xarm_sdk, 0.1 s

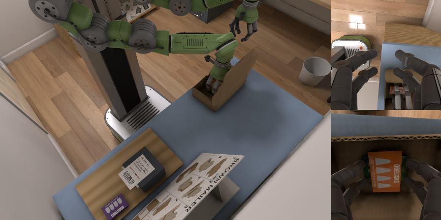R 502 186 31, 0 0 -100, 1 100 0, 69, tips 19 -43 146, 18 43 146, -18 43 147, -18 -42 146. L 438 414 135, 0 -9 -100, 100 0 0, 30, tips 19 23 147, 18 -23 147, -18 -23 147, -18 23 147. Base. Camera 861 -408 939, -42 31 -85, 70 70 -9
right.set_servo_cartesian([501.8, 185.8, 31.0, -179.9, -0.2, 179.6])
right.set_gripper_position(467)
right.move_thumb(18.7, -42.7, 146.3)
right.move_index(18.4, 42.6, 146.4)
right.move_middle(-18.4, 42.8, 146.5)
right.move_ring(-18.4, -42.1, 146.2)
left.set_servo_cartesian([438.3, 414.1, 134.8, -180.0, 5.1, 89.8])
left.set_gripper_position(200)
left.move_thumb(18.5, 22.9, 146.8)
left.move_index(18.4, -22.7, 146.6)
left.move_middle(-18.4, -22.7, 146.6)
left.move_ring(-18.4, 22.6, 146.6)
base.move(0.0, 0.0, 0.0)

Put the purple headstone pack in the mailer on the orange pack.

right.set_servo_cartesian([501.5, 185.8, 44.0, -179.8, -0.2, 179.6])
right.set_gripper_position(471)
right.move_thumb(18.7, -43.0, 146.3)
right.move_index(18.4, 43.0, 146.4)
right.move_middle(-18.4, 43.2, 146.5)
right.move_ring(-18.4, -42.5, 146.2)
left.set_servo_cartesian([438.2, 414.3, 134.8, -179.9, 5.1, 89.8])
left.set_gripper_position(201)
left.move_thumb(18.5, 22.7, 147.1)
left.move_index(18.4, -22.9, 146.2)
left.move_middle(-18.4, -22.8, 146.2)
left.move_ring(-18.4, 22.8, 146.2)
